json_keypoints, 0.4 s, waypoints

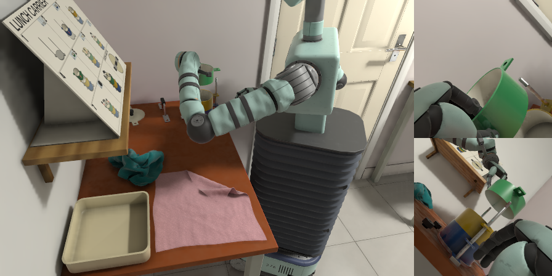R 302 -174 42, 59 41 -70, 58 39 72, 22, tips 13 22 105, 18 56 106, 4 56 105. L 461 2 221, 8 -34 -94, -20 92 -35, 0, tips 13 -32 104, 18 -43 105, 4 -45 105. Base. Camera 63 1074 753, 25 -76 -59, -95 -32 1
{"right": {"points": [231.5, -222.9, 125.8, 290.2, -181.7, 27.3, 314.2, -165.5, 57.2], "thumb": [12.6, 21.9, 104.6], "index": [17.6, 56.2, 105.5], "middle": [3.6, 56.2, 105.3]}, "left": {"points": [451.9, 42.9, 333.2, 459.1, 11.6, 217.1, 463.1, -6.8, 224.0], "thumb": [13.3, -31.9, 104.0], "index": [18.5, -43.1, 105.1], "middle": [4.4, -45.3, 105.1]}, "base": [0.0, 0.0, 0.000]}

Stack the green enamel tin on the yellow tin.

{"right": {"points": [231.6, -223.1, 125.7, 290.4, -181.8, 27.3, 314.3, -165.7, 57.1], "thumb": [12.5, 22.1, 104.6], "index": [16.8, 56.2, 104.9], "middle": [3.6, 55.9, 104.8]}, "left": {"points": [451.2, 42.7, 314.9, 458.2, 11.3, 198.8, 462.1, -7.0, 205.7], "thumb": [15.9, -47.8, 98.0], "index": [16.8, -33.3, 101.0], "middle": [4.3, -39.5, 102.2]}, "base": [0.1, -0.1, 0.000]}
